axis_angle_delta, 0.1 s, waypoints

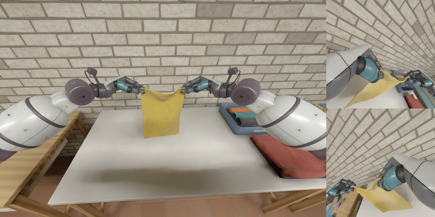R 689 -105 1221, 7 93 -37, 100 -7 0, 0, tips 22 47 153, 25 69 154, 9 55 81. L 688 107 1220, 6 -93 -37, -100 -6 0, 0, tips 21 -47 153, 25 -68 155, 9 -56 80. Base. Head 0 38. Camera 174 0 1504, 79 0 -62, 0 -100 0

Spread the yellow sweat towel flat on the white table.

right position: 0.0 0.0 0.0; rotation: -0.59 0.80 -0.10 0.7; thumb: 0.0 0.4 -0.1; index: 0.1 -0.3 -0.1; middle: 0.0 0.0 0.0
left position: 0.0 -0.1 0.0; rotation: -0.85 0.06 -0.52 0.4; thumb: 0.1 -0.5 -0.2; index: 0.0 0.6 -0.1; middle: 0.0 0.0 0.0
base: 0.0 0.0 0.0
